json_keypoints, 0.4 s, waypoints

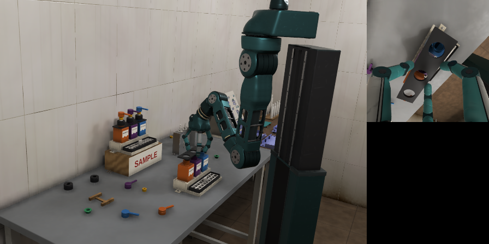R 203 -255 151, 1 1 -100, -77 64 0, 62, tips 0 -42 152, 33 19 152, -33 19 152. Base. Camera 585 1198 702, -20 -94 -28, -98 19 6
{"arm": {"points": [201.1, -255.4, 271.0, 234.1, -280.9, 151.2, 170.9, -228.2, 150.8], "thumb": [0.0, -42.0, 152.3], "index": [32.8, 18.9, 152.1], "middle": [-33.4, 19.3, 152.1]}, "base": [0.0, 0.0, 0.000]}

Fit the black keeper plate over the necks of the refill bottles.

{"arm": {"points": [198.0, -259.4, 263.1, 223.3, -282.0, 143.2, 173.1, -237.1, 143.1], "thumb": [0.0, -36.9, 151.6], "index": [30.5, 14.8, 150.8], "middle": [-32.2, 15.2, 151.8]}}
